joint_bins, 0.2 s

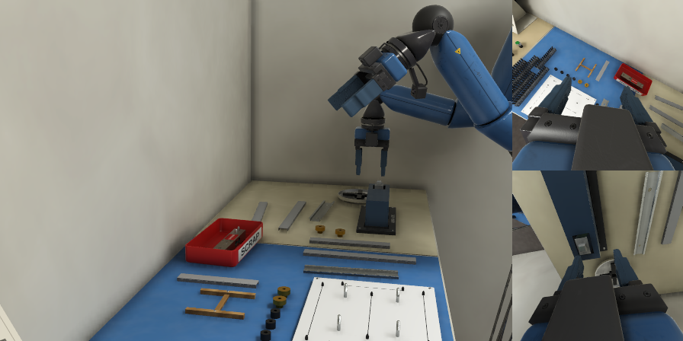R joints -8 11 93 0 -104 -88, 499 -158 125, 0 0 -100, 99 11 0, 58. L joints 26 2 140 0 -93 0, 480 409 371, 68 33 -66, 44 -90 0, 94. Torso joints 839. Base. Camera 266 1574 497, 31 -93 -21, -95 -32 0

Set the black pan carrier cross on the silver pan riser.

148 136 116 129 132 108 86 128 128 128 128 128 128 254 128 128 128 128
